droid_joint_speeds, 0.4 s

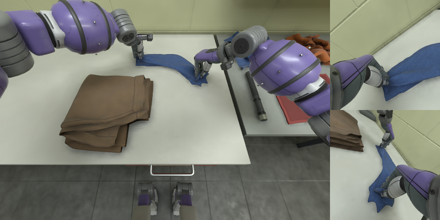R joints 74 43 -49 95 64 -62 -7, 563 -148 829, -1 1 -100, 72 70 0, 0, tips 13 39 125, 22 50 126, 2 50 125, -13 46 122. L joints 113 26 -106 70 56 -49 64, 684 119 826, 0 0 -100, -100 -2 0, 0, tips 14 -44 125, 22 -53 126, 1 -51 126, -12 -47 122. Torso joints 391. Base. Head 0 62. Camera 163 0 1251, 47 0 -88, 0 -100 0

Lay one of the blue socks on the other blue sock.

[0.00, 0.00, 0.00, -0.01, 0.00, 0.01, -0.01, 0.56, -0.013, -0.168, 0.060, 0.007, 0.131, 0.034, -0.001, 0.089, 0.016, 0.000, 0.066, 0.003, 0.00, 0.00, 0.00, 0.00, -0.01, 0.00, 0.01, 0.65, -0.013, 0.158, 0.056, 0.006, -0.117, 0.030, -0.004, -0.078, 0.015, -0.003, -0.059, 0.000, 0.000, 0.000, 0.000, 0.000, 0.00, 0.00]
